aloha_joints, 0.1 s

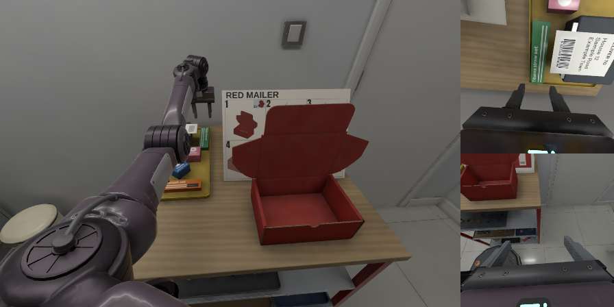R joints 60 123 -46 140 -41 31 -90, 380 -289 997, 50 46 -73, 71 -70 4, 110. L joints 76 37 12 30 -22 -99 25, 615 631 956, 13 12 -98, -68 73 0, 50. Torso joints 603. Base. Head 40 38. Camera 120 56 1327, 60 51 -62, 64 -76 0
[1.328, 0.651, 0.205, 0.523, -0.379, -1.734, 0.438, 0.46, 1.053, 2.151, -0.800, 2.447, -0.715, 0.533, -1.564, 1.00, 0.603, 0.000, 0.000, 0.000, 0.701, 0.661]

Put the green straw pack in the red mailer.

[1.308, 0.653, 0.179, 0.478, -0.355, -1.671, 0.434, 0.44, 1.053, 2.151, -0.800, 2.447, -0.715, 0.533, -1.564, 1.00, 0.603, 0.000, 0.000, 0.000, 0.698, 0.661]
